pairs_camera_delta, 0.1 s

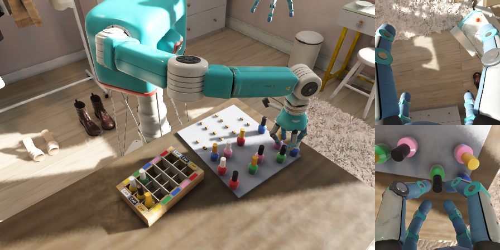R 299 50 806, 6 74 67, 100 -5 -4, 28, tips 0 -21 123, 21 0 123, 0 21 123, -21 0 123. L 327 -440 1032, 1 73 68, -33 65 -69, 126, tips 0 73 123, 73 0 123, 0 -73 123, -73 0 123. Base. Camera 692, -1 -73 -68

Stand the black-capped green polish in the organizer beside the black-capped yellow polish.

R: position x=+0 y=+2 z=+1 rotation rx=+0.0 ry=+0.1 rz=+0.0 grip=-1 thumb thumb_x=+0 thumb_y=+0 thumb_z=+0 index index_x=+1 index_y=+0 index_z=+0 middle middle_x=+0 middle_y=+0 middle_z=+0 ring ring_x=+0 ring_y=+0 ring_z=+0 | L: position x=+0 y=+0 z=+0 | base forward=+0 left=+0 turn_left=+0.0
